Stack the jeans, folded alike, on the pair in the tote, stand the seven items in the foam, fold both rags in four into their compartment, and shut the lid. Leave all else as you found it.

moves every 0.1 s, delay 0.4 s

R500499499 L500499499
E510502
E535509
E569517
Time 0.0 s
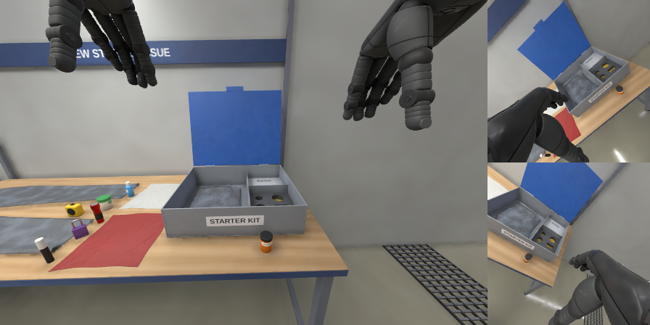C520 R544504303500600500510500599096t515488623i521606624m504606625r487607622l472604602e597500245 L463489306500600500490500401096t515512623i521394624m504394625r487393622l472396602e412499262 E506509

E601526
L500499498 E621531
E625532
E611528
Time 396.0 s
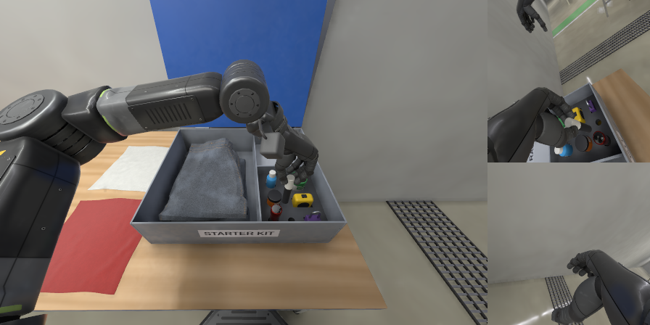C545 R633548317520595524562469572078t515500624i521593626m504593625r487593622l473592608e639550227 L530571310500600499401500488011t516465625i521439625m504440625r487445622l472443609e429536305 E500538

L499523498
L499516499500500500500
L499507499
hold
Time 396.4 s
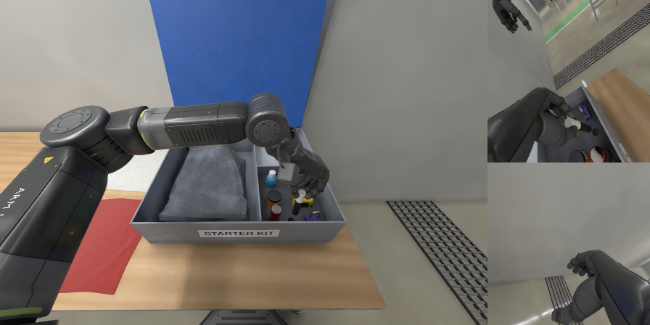C545 R633548317520595524562469572078t515500624i521593626m504593625r487593622l473592608e639550227 L538585308500600499400500496011t516465625i521439625m504440625r487445622l472443609e435543308 E500538

hold
hold
hold
hold
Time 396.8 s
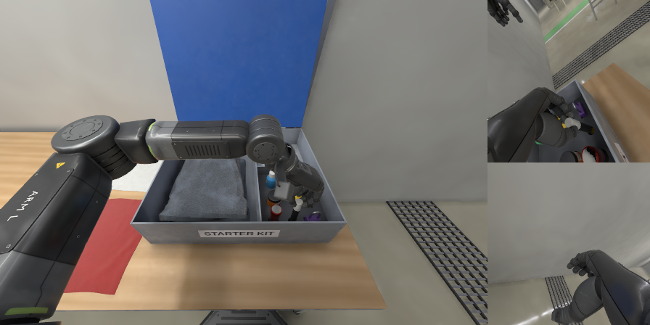C545 R633548317520595524562469572078t515500624i521593626m504593625r487593622l473592608e639550227 L538593308500600499400500496011t516465625i521439625m504440625r487445622l472443609e435547308 E500538

L498498499
L498498498t500487495i499507498m501505498
hold
L499499499
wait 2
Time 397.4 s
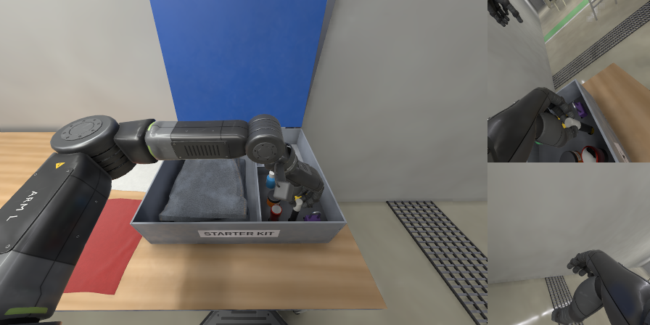C545 R633549317520595524562469572078t515500624i521593626m504593625r487593622l473592608e639550227 L537592308500600500400500496011t516465625i521439625m504440625r487445622l472443609e435547308 E500538

L499500499
L499502499
L499505499
L499506499
L499505499
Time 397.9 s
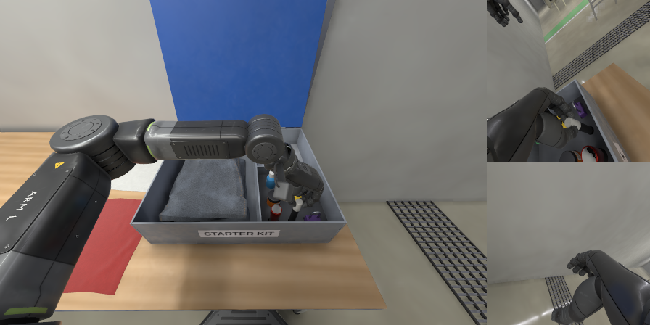C545 R633548317520595524562469572078t515500624i521593626m504593625r487593622l473592608e639550227 L537592308500600500400500496011t516465624i521438625m504440625r487445622l472443609e435547308 E500538

L499505499
L499505500
L499505500
L499505500
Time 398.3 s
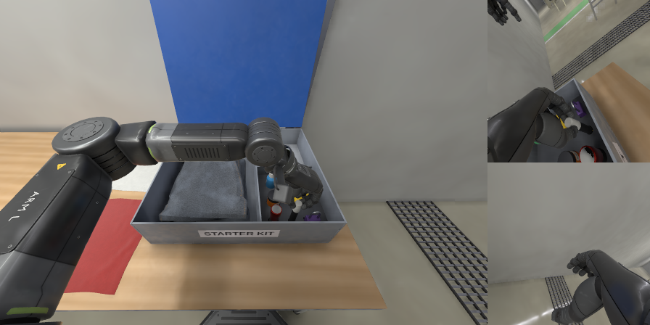C545 R633548317520595524562469572078t515500624i521593626m504593625r487593622l473592608e639550227 L537594308500600499400500496011t516465624i521438625m504440625r487445622l472443609e435548308 E500538

L499505499
L499505499
L499505499
L499505499
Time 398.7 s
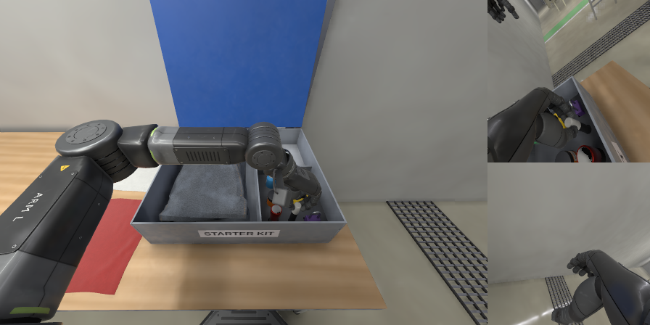C545 R633548317520595524562469572078t515500624i521593626m504593625r487593622l473592608e639550227 L537596308500600500400500496011t516465624i521438625m504440625r487445622l472443609e435549308 E500538

L499505499
L499505499
L499504499
L499499500
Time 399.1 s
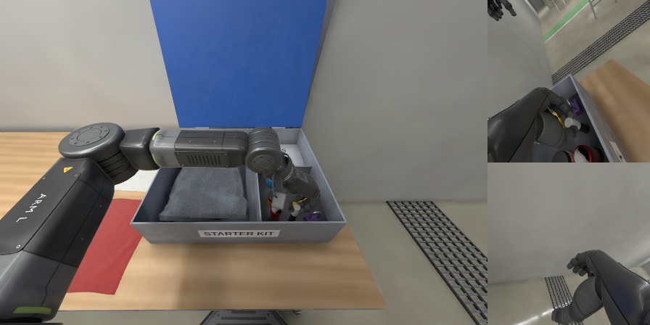C545 R633548317520595524562469572078t515500624i521593626m504593625r487593622l473592608e639550227 L537599308500600500400500496011t516465624i521438625m504440625r487445622l472443609e435551309 E500538

hold
L499499500
hold
hold
